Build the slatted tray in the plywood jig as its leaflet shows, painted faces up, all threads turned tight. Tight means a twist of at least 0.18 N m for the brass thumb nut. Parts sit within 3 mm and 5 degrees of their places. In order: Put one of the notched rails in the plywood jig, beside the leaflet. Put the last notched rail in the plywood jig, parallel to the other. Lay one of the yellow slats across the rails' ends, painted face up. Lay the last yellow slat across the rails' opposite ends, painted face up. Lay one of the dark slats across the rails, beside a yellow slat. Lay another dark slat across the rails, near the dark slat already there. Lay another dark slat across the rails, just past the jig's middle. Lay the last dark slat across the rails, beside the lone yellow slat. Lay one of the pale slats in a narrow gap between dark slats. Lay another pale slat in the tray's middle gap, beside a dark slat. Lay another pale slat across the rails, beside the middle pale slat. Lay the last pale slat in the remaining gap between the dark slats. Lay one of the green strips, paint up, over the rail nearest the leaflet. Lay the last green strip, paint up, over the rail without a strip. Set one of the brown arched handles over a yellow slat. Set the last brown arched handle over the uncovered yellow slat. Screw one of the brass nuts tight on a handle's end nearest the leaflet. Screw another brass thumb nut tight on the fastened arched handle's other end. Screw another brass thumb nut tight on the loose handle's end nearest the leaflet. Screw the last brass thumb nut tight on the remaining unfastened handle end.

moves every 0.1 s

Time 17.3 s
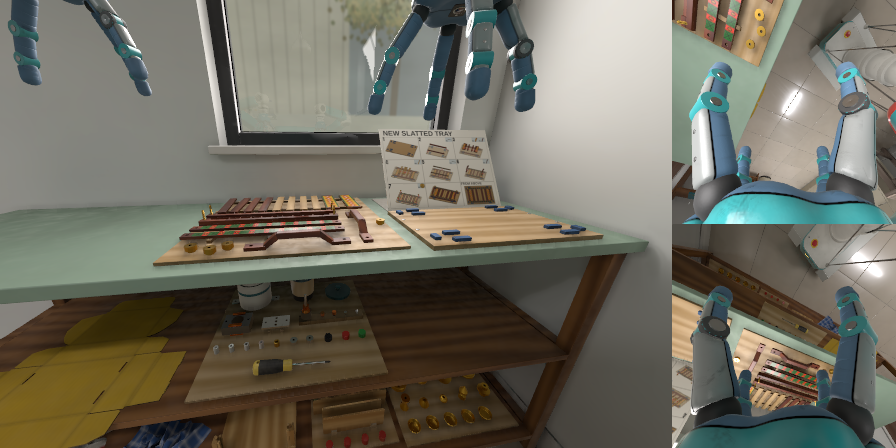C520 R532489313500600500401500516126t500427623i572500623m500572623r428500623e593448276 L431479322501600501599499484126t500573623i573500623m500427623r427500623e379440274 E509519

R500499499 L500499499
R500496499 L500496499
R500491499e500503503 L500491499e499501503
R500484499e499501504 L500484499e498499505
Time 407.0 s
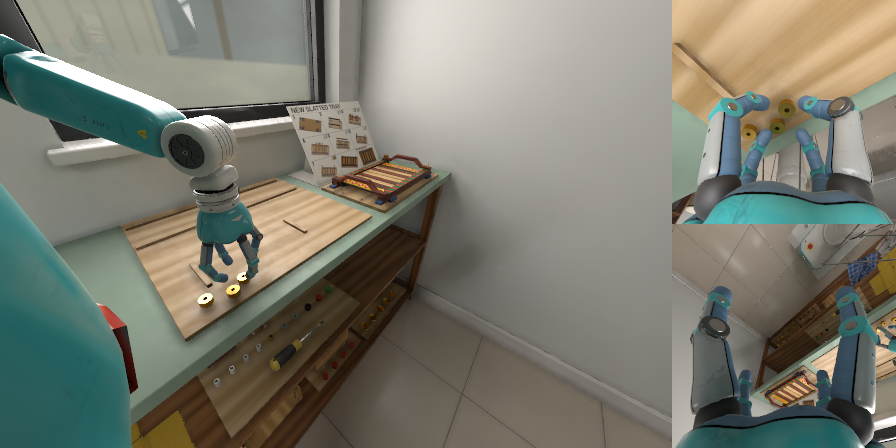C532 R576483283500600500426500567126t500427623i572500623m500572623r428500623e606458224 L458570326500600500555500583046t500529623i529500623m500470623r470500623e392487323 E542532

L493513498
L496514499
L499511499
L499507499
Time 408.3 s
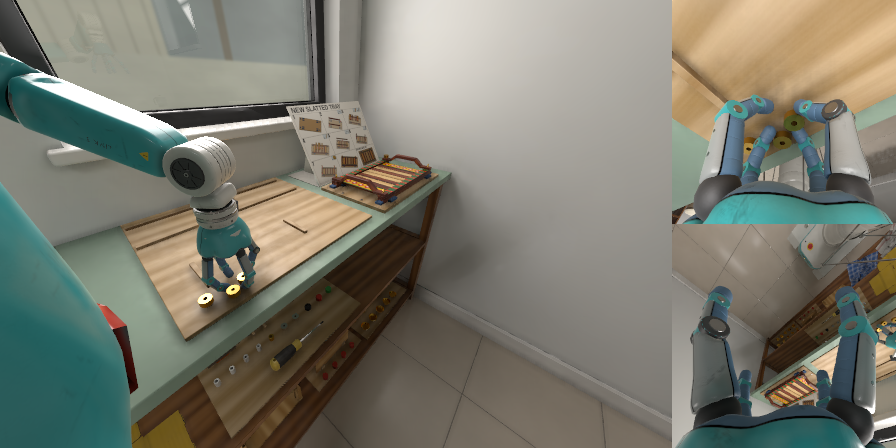C532 R576483283500600500426500567126t500427623i572500623m500572623r428500623e606458224 L457576325500600500555500583032t500523623i523500623m500478623r478500624e392491321 E542532

Lt500501500i496500500m500505500r501500499
Lt500501500i496500500m500505500r500500499
Li496500500m500505500
Li495500500m500506500
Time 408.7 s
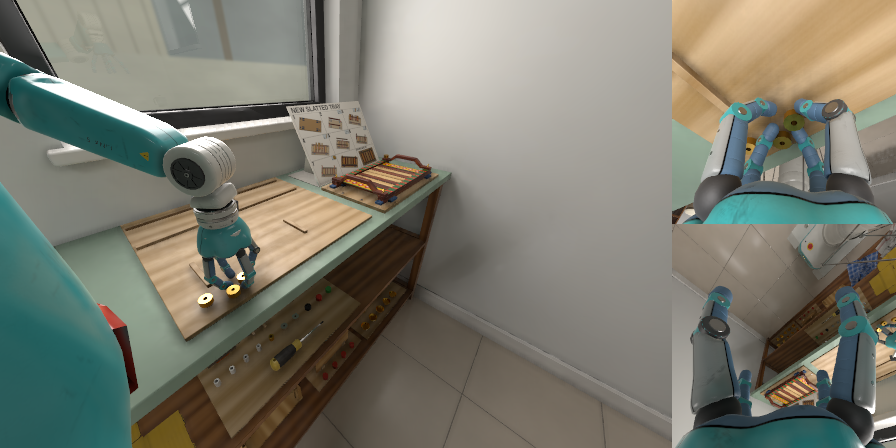C532 R576483283500600500426500567126t500427623i572500623m500572623r428500623e606458224 L457576325500600500555500583028t500524623i520500623m500483623r478500623e392491321 E542532

Li495500500m500506500
Li495500500m500506500
Li495500500m500506500
Li495500500m500506499
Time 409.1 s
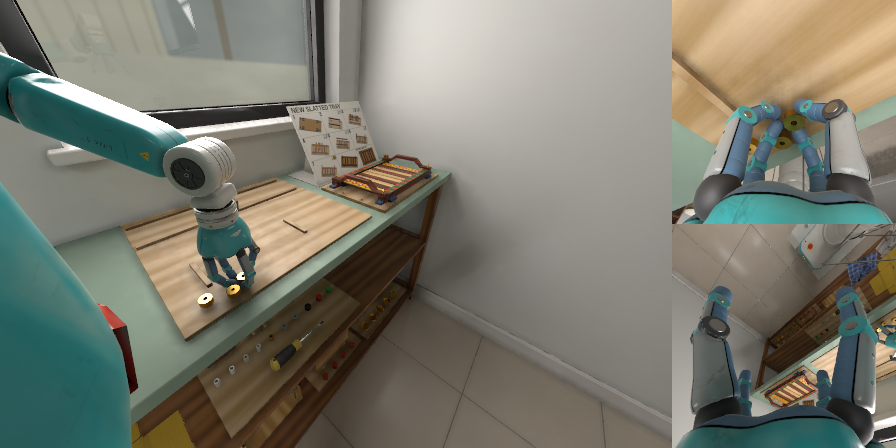C532 R576483283500600500426500567126t500427623i572500623m500572623r428500623e606458224 L457576325500600500555500583021t500524623i514500623m500490624r478500623e392491321 E542532

Li495500500m500506499
Li495500500m500506500
Li495500500m500505500
Li494500500m500500499
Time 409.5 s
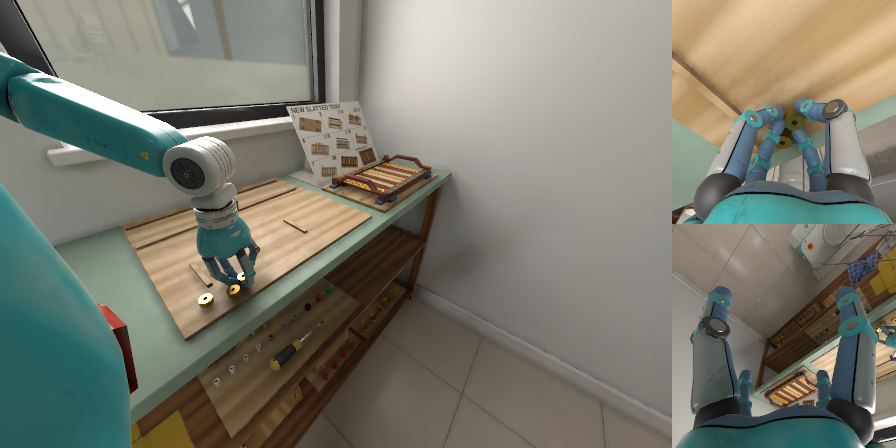C532 R576483283500600500426500567126t500427623i572500623m500572623r428500623e606458224 L457576325500600500555500583017t500525623i509500624m500494624r478500623e392491321 E542532

Li493500499
Lt500496498i494500496m500508496r505500498
Lt500491497i487500492m500516492r512500495
Lt500486494i481500486m500523486r520500491
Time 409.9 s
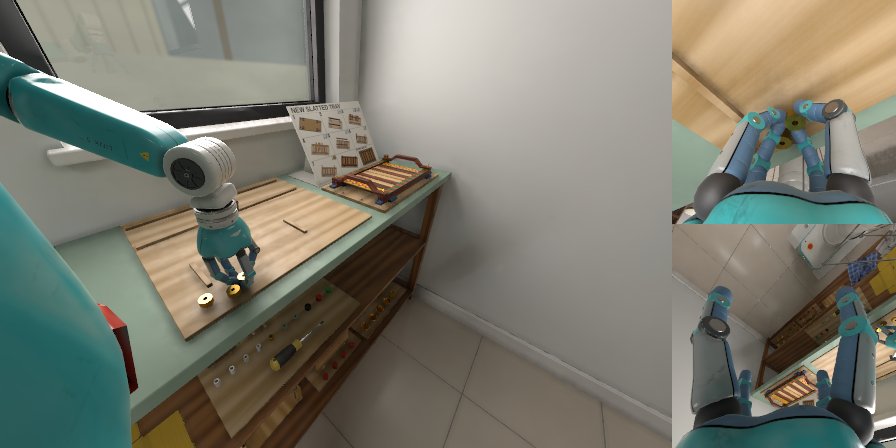C532 R576483283500600500426500567126t500427623i572500623m500572623r428500623e606458224 L457576325500600500555500583013t500523623i505500622m500496623r480500622e392491321 E542532

L500495499t500484493i480500485m500523484r521500489
L500490499i481500486m500521485
L501480502500498499500i480500485
L505469505500494499500t500483492
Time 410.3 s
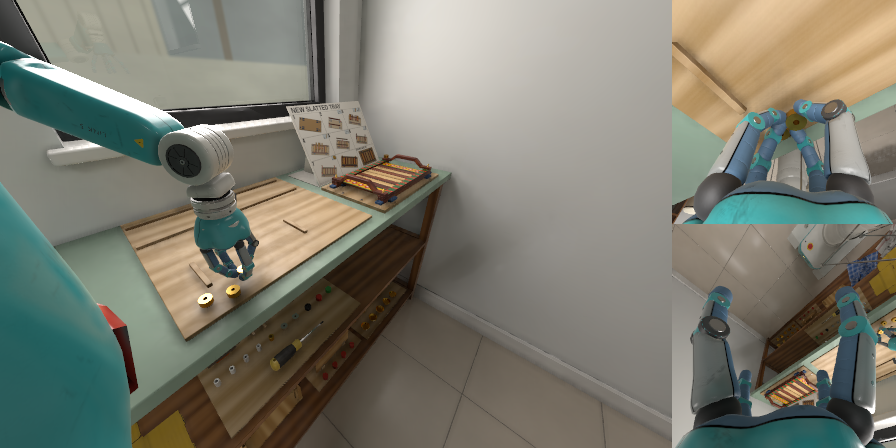C532 R576483283500600500426500567126t500427623i572500623m500572623r428500623e606458224 L457572325500600500554500584012t500523623i505500622m500497622r481500622e391488322 E542532

L515464513500483500500r519501490
L528468525500467501500
L539477535500455501500
L544487539500450500500r519501490
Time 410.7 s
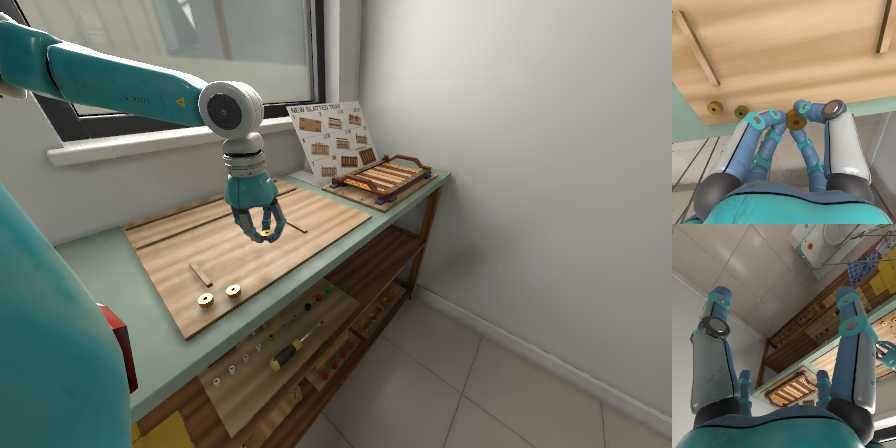C532 R576483283500600500426500567126t500427623i572500623m500572623r428500623e606458224 L468559335500600500514500599012t500523623i505500622m500497622r481500622e398489327 E542532

L545495539501449500500m500520486r519502490e542530517
L544498539501448500500r519502490
L544499540501448501500r519502490
L544500540501448501500r519502490
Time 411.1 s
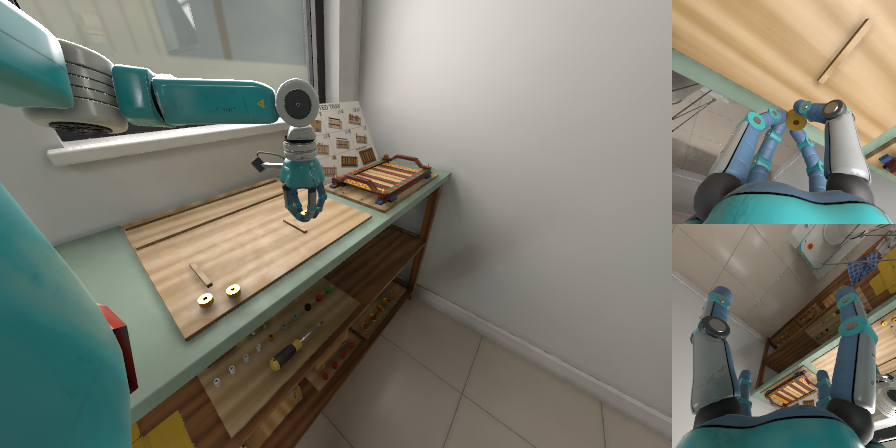C532 R576483283500600500426500567126t500427623i572500623m500572623r428500623e606458224 L490558354499600500434500575012t500523623i505500622m500497622r481500622e417501333 E542532

L544500539501448500500r519503491
L543499538501449500500r519503491
L538499534501454500500r519503491
L532499528501462500500r519503490
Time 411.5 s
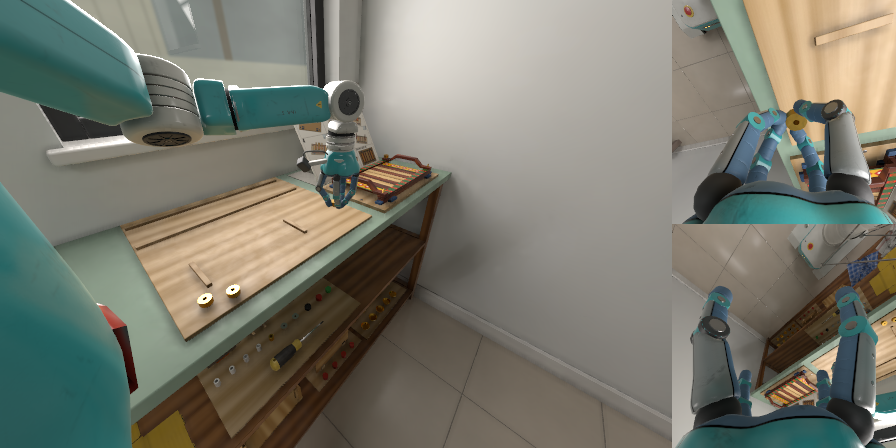C532 R576483283500600500426500567126t500427623i572500623m500572623r428500623e606458224 L507558370500600499401500514012t500523623i505500622m500497622r481500622e441506336 E542532

L523499521501471500500r519503490
L515498514501481500500r519504490
L507498507501490500500r519504490
L502498502r519504490
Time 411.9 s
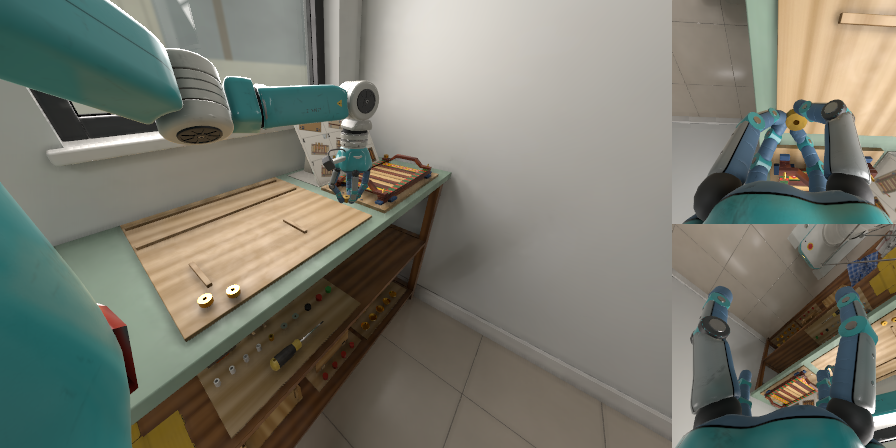C532 R576483283500600500426500567126t500427623i572500623m500572623r428500623e606458224 L513558375500600499401499489012t500523623i505500622m500497622r481500622e452504336 E542532

L500499500m501520486r519504490
Lm501520486r519505490
Lm501520486r519505490
Lm501520486r519505490 B501500500
Lm501520486r519505490 B507500500
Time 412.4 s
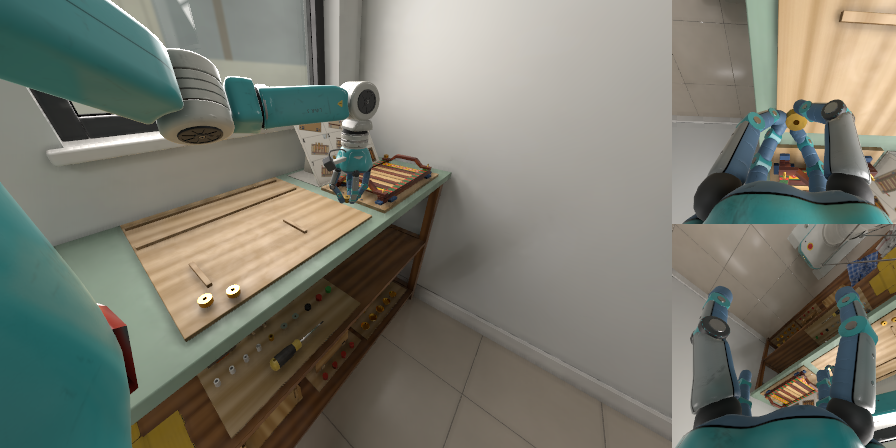C532 R576483283500600500426500567126t500427623i572500623m500572623r428500623e606458224 L514558375500600500401500490012t500523623i505500622m500498623r481500622e453505336 E542532

Lm501520486r519505490 B515500500
Lm501520486r519506490 B524500500
Lm501520486r519506490 B532500500
Lm501520486r519506490 B539500500
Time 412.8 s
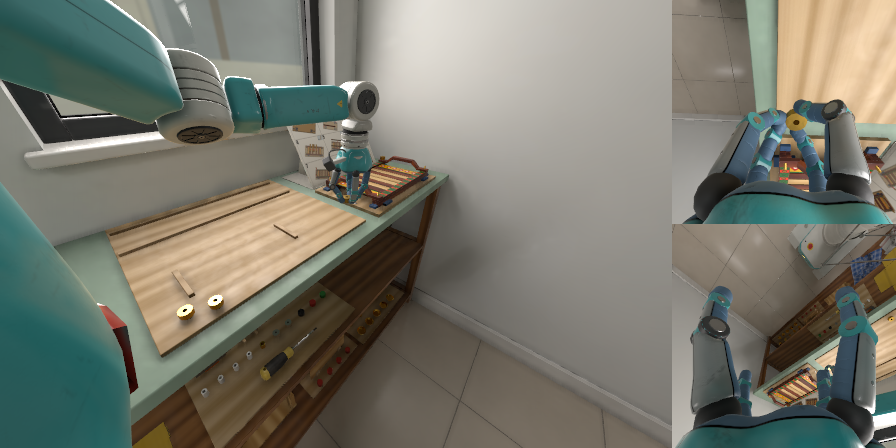C532 R576483283501600500426500567126t500427623i572500623m500572623r428500623e607458225 L514558375500600500401500490012t500523623i505500622m500498623r481500622e454505337 E542532

Lm501519486r519506490 B546500500
Lm501519486r519507490 B552500500
Lm501519486r519507490 B558500500
Lm501519486r519507490 B563500500
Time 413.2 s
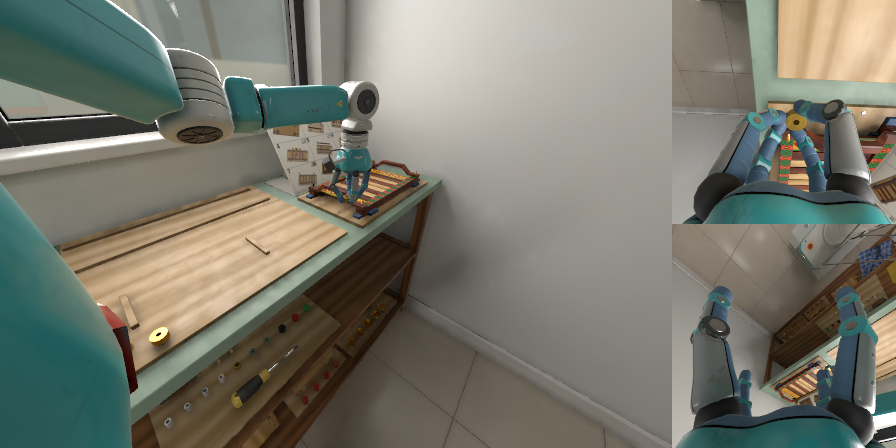C532 R576483283500600500426500567126t500427623i572500623m500572623r428500623e608458226 L514558375500600500401500490012t500523623i505500622m500498623r481500622e455505338 E542532

Lt500483491m501519486r519507490 B567500499
Lm501519486r519508490 B570500499
Lt500483492m501519486r519508490 B571500499
Lm501519486r519508490 B572500499
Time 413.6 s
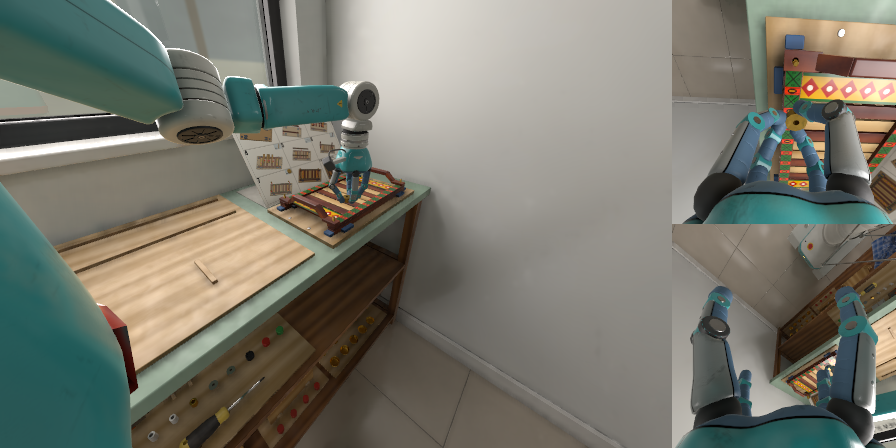C532 R576483283500600500426500567126t500427623i572500623m500572623r428500623e606458224 L514558375500600500401500490012t500523623i505500622m500498623r481500622e452505336 E542532

Lm501519486r519508490 B572500499
Lm501519486r519508490 B571500499
Lm501519486r519508490 B569500499
Lm501519486r519509490 B565500499
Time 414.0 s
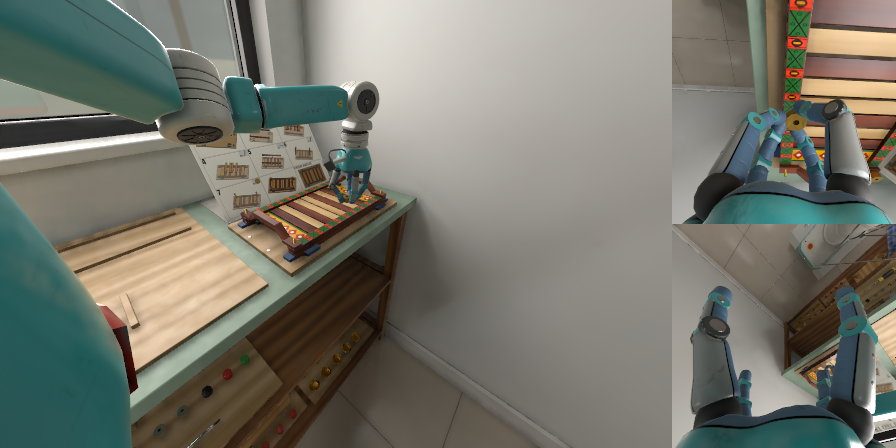C532 R576483283500600500426500567126t500427623i572500623m500572623r428500623e606458224 L514558375500600500401500490012t500523623i505500622m500498623r481500622e452504336 E542532

Lm501519487r519509490 B561500499
Lm501519487r519509490 B556500499
Lm501519487r519509490 B550500500
Lm501519487r519509490 B543500500
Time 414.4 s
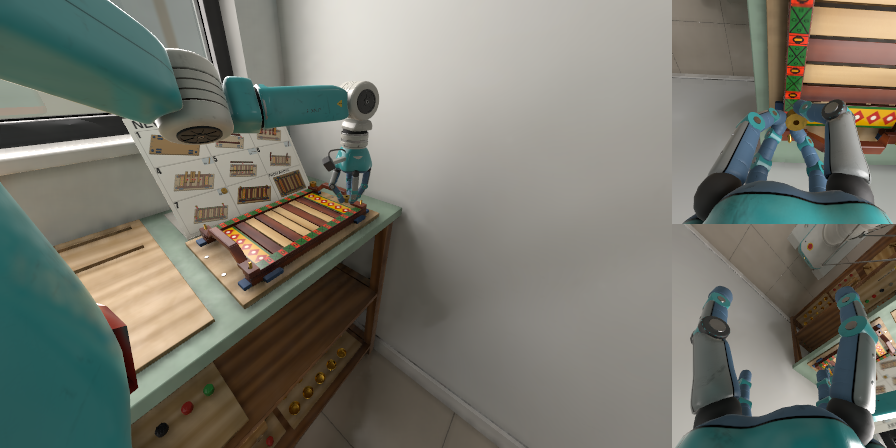C532 R576483283500600500426500567126t500427623i572500623m500572623r428500623e605458223 L513558375500600500401500490012t500523623i505500622m500498623r481500622e452504335 E542532

Lm501519487r519509490 B536500500
Lm501518487r519509490 B528500500
Lm501518487r519510490 B520500500
Lm501518487r519510490 B512500500
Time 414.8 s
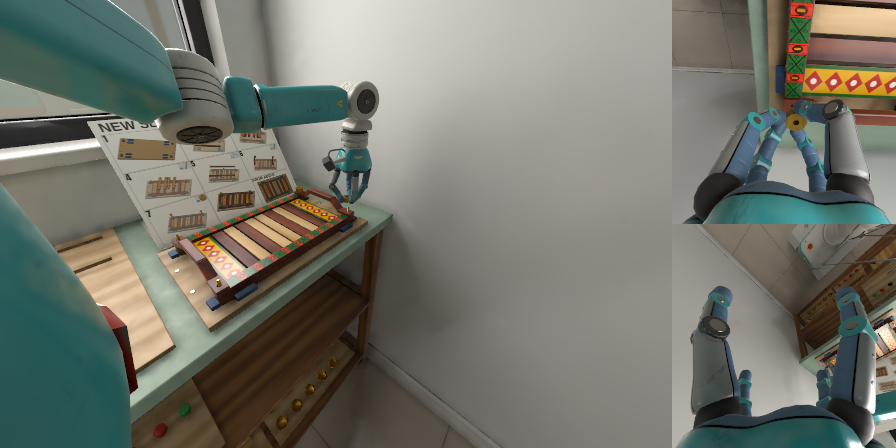C532 R576483283500600500426500567126t500427623i572500623m500572623r428500623e605458223 L513558375500600500401499490012t500523623i505500622m500498623r481500622e452504335 E542532

Lm501518487r518510490
Lm501518487r518510490
Lm501518487r518510490
Lm501518487r518510490
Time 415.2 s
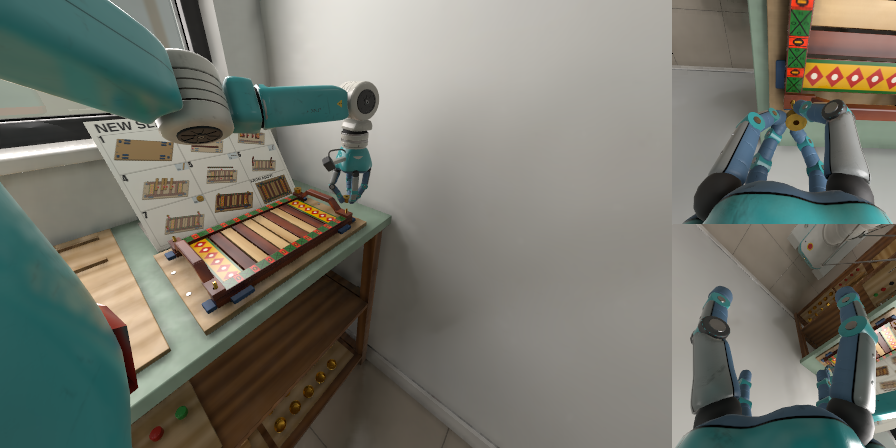C532 R576483283500600500426500567126t500427623i572500623m500572623r428500623e606458224 L514558375500600500401500490012t500523623i505500622m500498623r481500622e453505336 E542532

Lm501518488r518510491
Lm501518488r518510491
Lm501518488r518510491
Lm501518488r518510491
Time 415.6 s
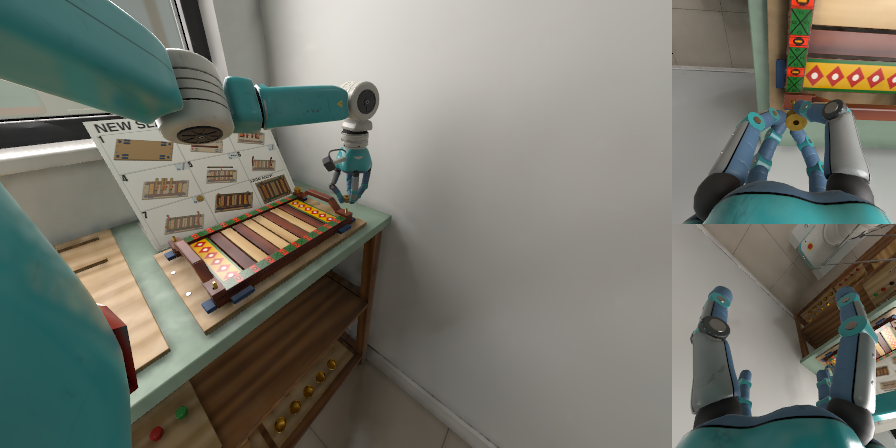C532 R576483283500600500426500567126t500427623i572500623m500572623r428500623e606458224 L514558375500600500401500490012t500523623i505500622m500498623r481500622e452505336 E542532

Lm501518488r518510491
Lm501518488r518510491
L499499499m501518488r518510491
L498501500m501518488r518510491
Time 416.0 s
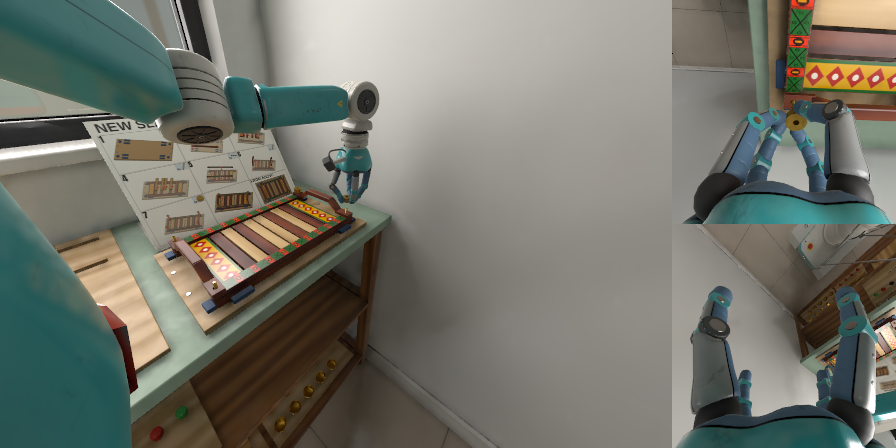C532 R576483283500600500426500567126t500427623i572500623m500572623r428500623e606458224 L514558375500600500401500490012t500523623i505500622m500498623r481500622e452505336 E542532

L498504500501499500500m501518488r518510491
L499505500m501518488r518510491
L499505499m501518488r518510491
Lm501518488r518510491
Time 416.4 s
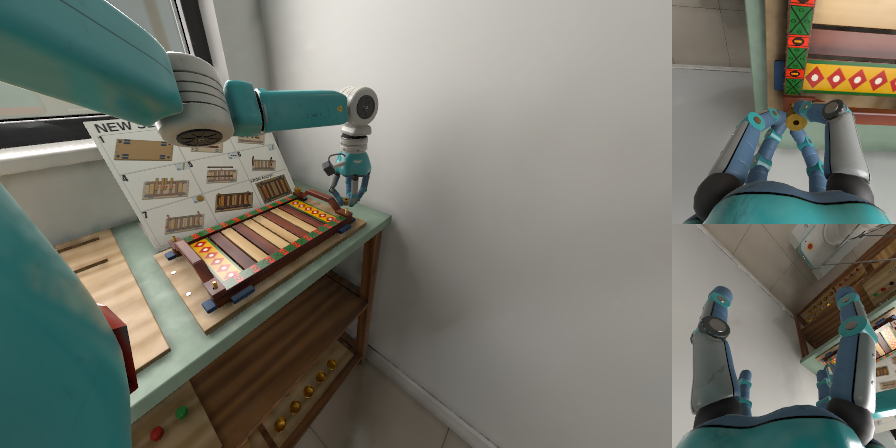C532 R576483283500600500426500567126t500427623i572500623m500572623r428500623e606458224 L513561376500600500401500489012t500523623i505500622m500498623r481500622e452506335 E542532

Lm501518488r518510491
Lm501518488r518510491
Lm501518487r518510490
Lm502518487r518510490
Lm502518488r518510491
L500497500m502518488r518510491
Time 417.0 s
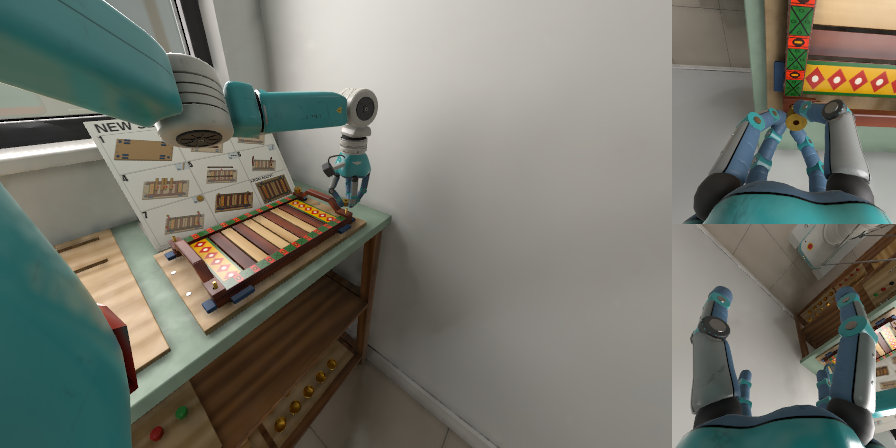C532 R576483283500600500426500567126t500427623i572500623m500572623r428500623e606458224 L513561375500600500401500489012t500523623i505500622m500498623r481500622e452506335 E542532

Lm502518487r518510491
Lm502518487r518510491
Lm502518487r518510491
Lm502518487r518510491
Lm502518487r518510491
L500500498m502518487r518510491
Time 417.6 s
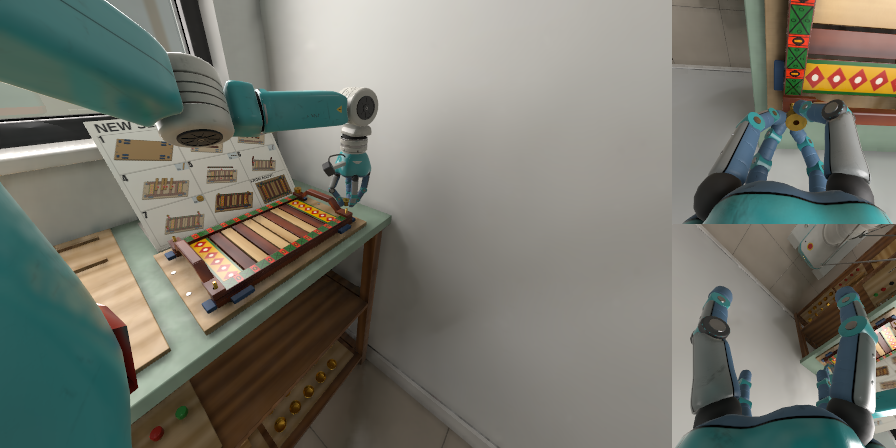C532 R576483283500600500426500567126t500427623i572500623m500572623r428500623e606458224 L513561376500600500401500489012t500523623i505500622m500498623r481500622e452505335 E542532

L500502497m502518487r518510491
L500504498m502518487r518510491
L500504499m502518487r518510491
L500502500m502518487r518510491
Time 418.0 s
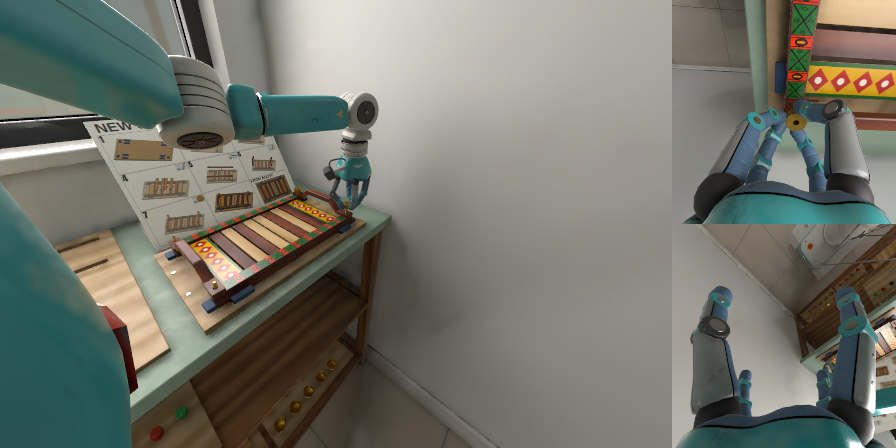C532 R576483283500600500426500567126t500427623i572500623m500572623r428500623e606458224 L514563375500600500401500489012t500523623i505500622m500498623r481500622e453506335 E542532

Lt500483491m502518487r518510491
L499499499m502518487r518510491
L498499498m502518487r518510491
L499499498m502518487r518510491
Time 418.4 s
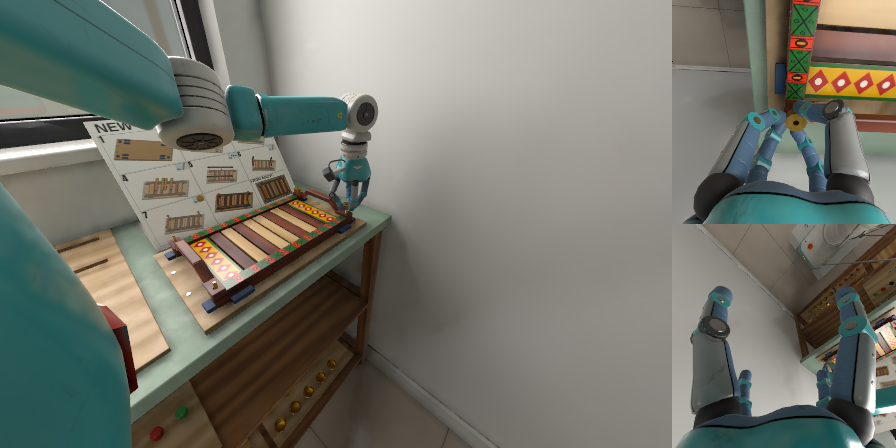C532 R576483283500600500426500567126t500427623i572500623m500572623r428500623e606458224 L513563375500600500401500489012t500523622i505500622m500498623r481500622e453507335 E542532

Lt500483492m502518487r518510491
L501499499m502518487r518510491
L501499500m502518487r518510491
Lm502518487r518510491
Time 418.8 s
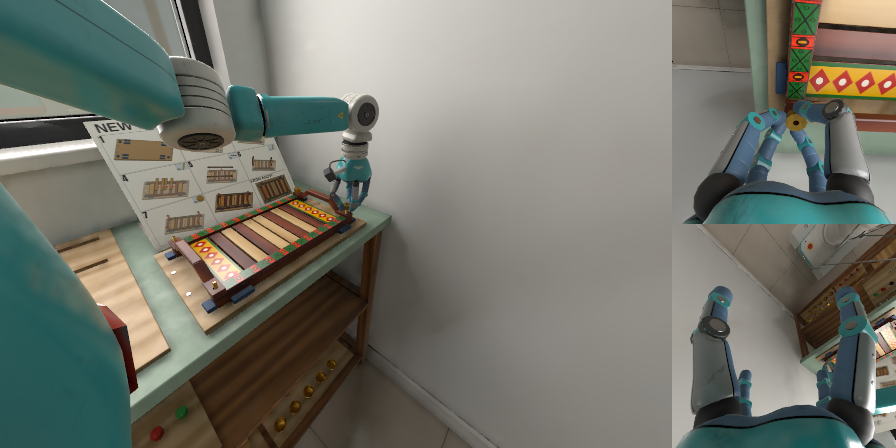C532 R576483283500600500426500567126t500427623i572500623m500572623r428500623e606458224 L514564375500600500401500489012t500523622i505500622m500498623r481500622e453507335 E542532

L499500500m502518487r518510491
L498502499m502518487r518510491
L499503498m502518487r518510491
L499502498m502518487r518510491
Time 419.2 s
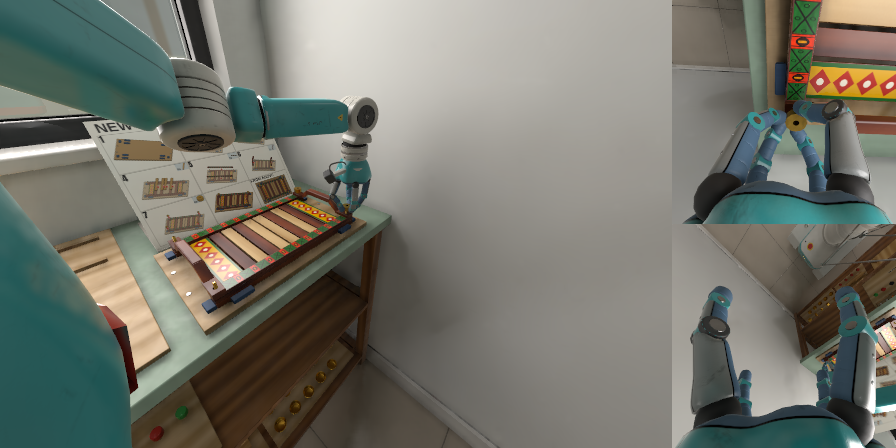C532 R576483283500600500426500567126t500427623i572500623m500572623r428500623e606458224 L514565375500600501401500489012t500523622i505500622m500498623r481500622e453507334 E542532

L499501499m502518487r518510491
Lm502518487r518510491
Lm502518487r518510491
Lm502518487r518510490
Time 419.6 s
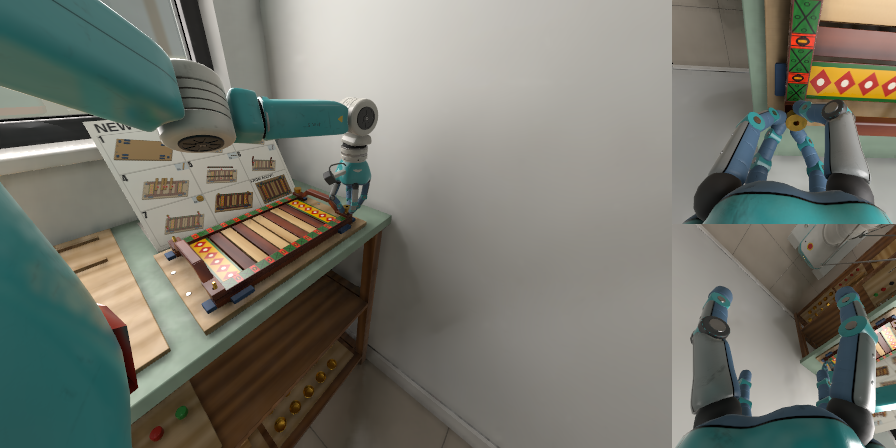C532 R576483283500600500426500567126t500427623i572500623m500572623r428500623e606458224 L514565375500600500401500489012t500522622i505500622m500497623r480500622e453507334 E542532

Lt500488495i486500491m501513492r514506494
Lt500496499i496500498m500504498r504502499
Lt500501500i501500500m500499500r499500500
Lt500502500i503500500m500498500r498500500
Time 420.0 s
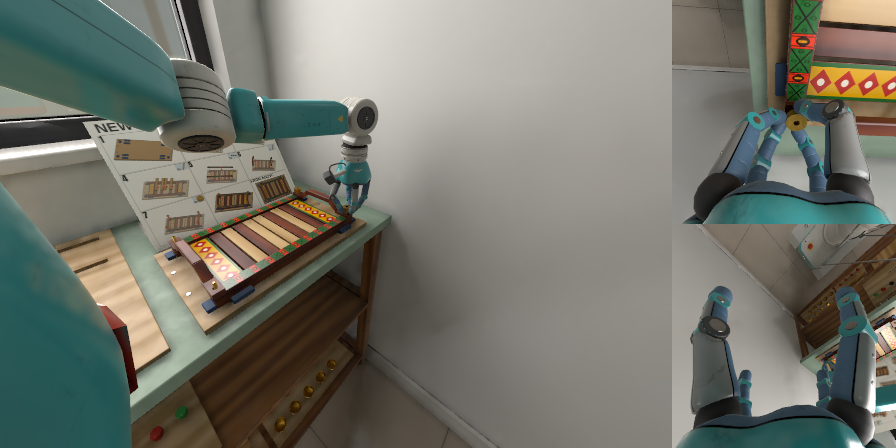C532 R576483283500600500426500567126t500427623i572500623m500572623r428500623e606458224 L514565375500600500401500489015t500524623i506500622m500496623r478500623e453507334 E542532

Lt500503500i504500500m500497500r497500500
Lt500503499i505500500m500496499r497500499
Lt500502500
Lt500499500m500498500
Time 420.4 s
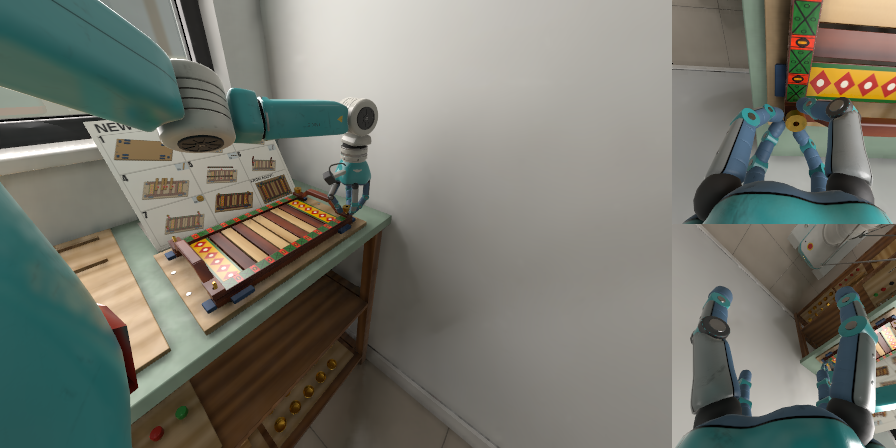C532 R576483283500600500426500567126t500427623i572500623m500572623r428500623e606458224 L514565375500600500401500489021t500527622i510500622m500492622r476500622e453507334 E542532

Lt500497500i507500500m500493500r500500501
L497497501t500496500i512500501m500485501r502500501
L494497503
L493497504i508500501
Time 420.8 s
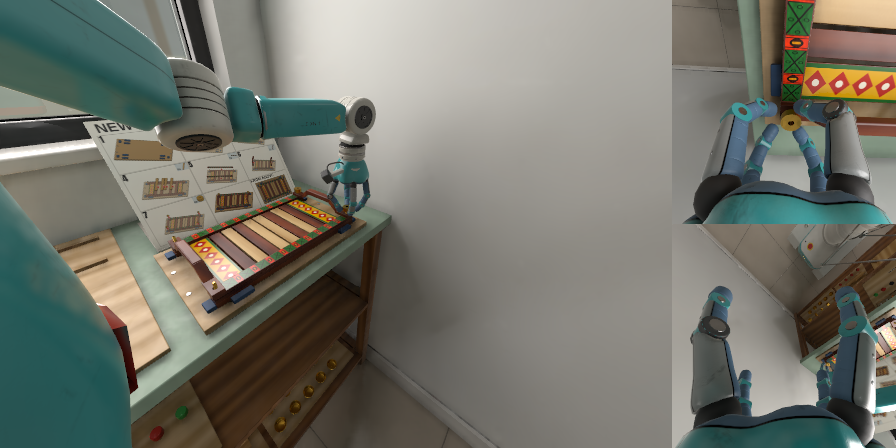C532 R576483283500600500426500567126t500427623i572500623m500572623r428500623e606458224 L512565376500600501401500489030t500523623i520500623m500480623r477500623e452507335 E542532

L494497503
L496497502t500500501
Lm500499500
hold
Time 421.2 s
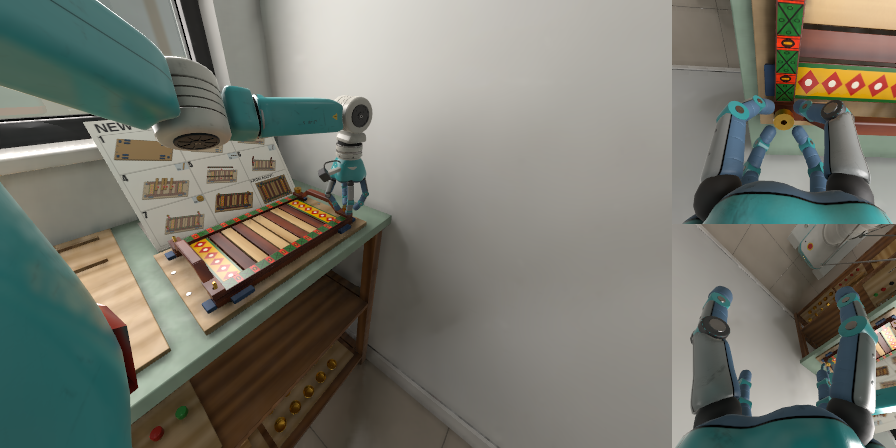C532 R576483283500600500426500567126t500427623i572500623m500572623r428500623e606458224 L511564377500600500401500489032t500523623i523500623m500477623r477500623e451507335 E542532

hold
L500498499500501500500t500494500i495500500m500505500r504500501
L500498499500502499500
L500499499500504499500t500494500i494500500m500506500r505500500
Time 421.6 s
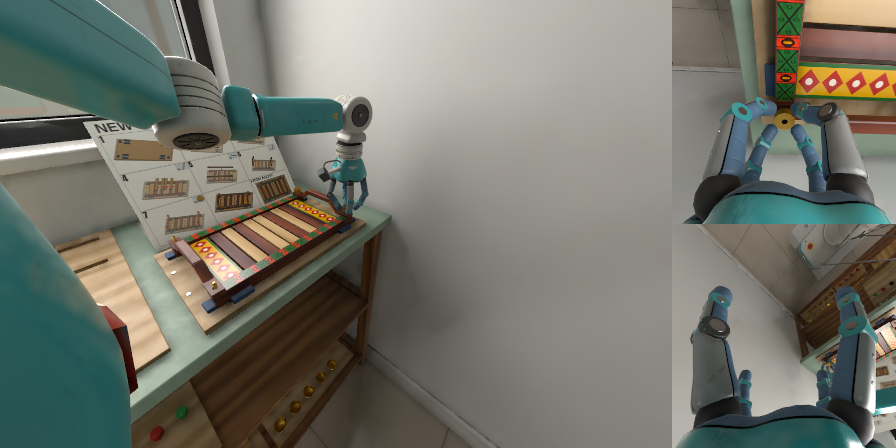C532 R576483283500600500426500567126t500427623i572500623m500572623r428500623e606458224 L511564377500600500400500490026t500519624i520500623m500480623r479500624e451506335 E542532

L499499499500506500500t500494500i494500500m500506500r506500500
L499499499500513500500t500498500i494500500m500506500r506500500
L500498500500523500500t500500499i494500500m500504500r506500500
L500499500499536500500t500494497i493500496m500508496r508500496
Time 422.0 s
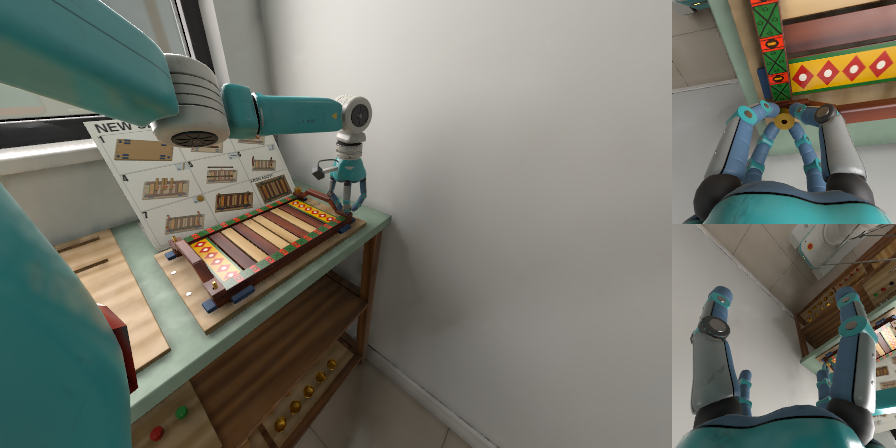C532 R576483283500600500426500567126t500427623i572500623m500572623r428500623e606458224 L511564377500600500401500517020t500517624i516500625m500484624r484500625e451506335 E542532

L499499499499547500500t500484492i481500489m500519489r519500489
L499499499500552500500t500477487i471500479m500529480r528500480
L500499499500553499500t500477486i469500478m500531478r531500478
L500498499499553499500i470500478r530500479
